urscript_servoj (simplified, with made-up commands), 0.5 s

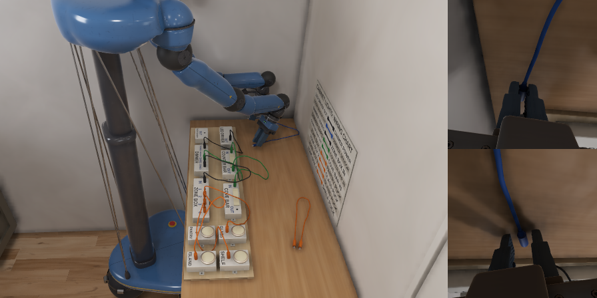R joints -17 38 37 7 -104 14, 495 -56 21, -50 -3 -87, 5 -100 0, 25. L joints -14 32 58 -4 -105 -14, 552 114 51, -24 13 -96, -46 -89 0, 10. Torso joints 788. Base. Camera -217 -1331 1059, 31 74 -60, 92 -38 1
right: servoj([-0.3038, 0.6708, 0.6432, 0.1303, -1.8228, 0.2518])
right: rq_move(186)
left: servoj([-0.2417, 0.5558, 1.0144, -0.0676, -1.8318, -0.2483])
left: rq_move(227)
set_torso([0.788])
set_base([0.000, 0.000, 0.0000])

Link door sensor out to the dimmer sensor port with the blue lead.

right: servoj([-0.3050, 0.6668, 0.6369, 0.1306, -1.8124, 0.2516])
right: rq_move(254)
left: servoj([-0.2414, 0.5568, 1.0126, -0.0674, -1.8311, -0.2485])
left: rq_move(254)
set_base([0.000, 0.000, 0.0001])
